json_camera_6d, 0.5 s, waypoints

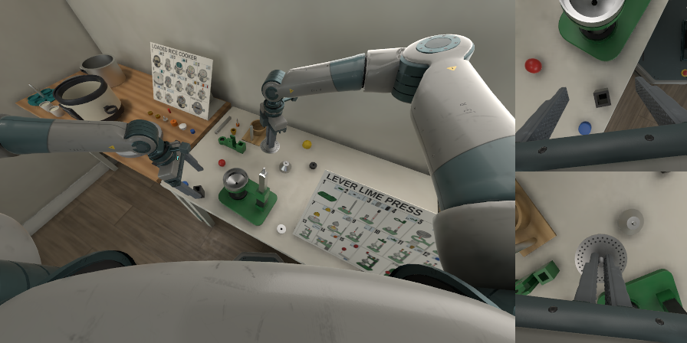R 54 -120 737, 0 53 85, 40 78 -49, 11. L -229 39 659, 27 50 82, 10 84 -54, 109. Base. Camera 705, 0 -53 -85
{"right": {"position": [0.054, -0.120, 0.737], "rotation": [0.918, -0.338, 0.208, 0.397, 0.779, -0.486], "gripper": 0.011}, "left": {"position": [-0.229, 0.039, 0.659], "rotation": [0.956, -0.229, -0.181, 0.099, 0.838, -0.537], "gripper": 0.109}, "base": [0.000, 0.000, 0.000]}

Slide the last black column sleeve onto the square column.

{"right": {"position": [-0.058, -0.027, 0.624], "rotation": [0.771, -0.539, 0.339, 0.636, 0.647, -0.420], "gripper": 0.000}, "left": {"position": [-0.269, 0.059, 0.686], "rotation": [0.956, -0.259, -0.139, 0.150, 0.838, -0.525], "gripper": 0.109}, "base": [0.000, 0.000, 0.000]}
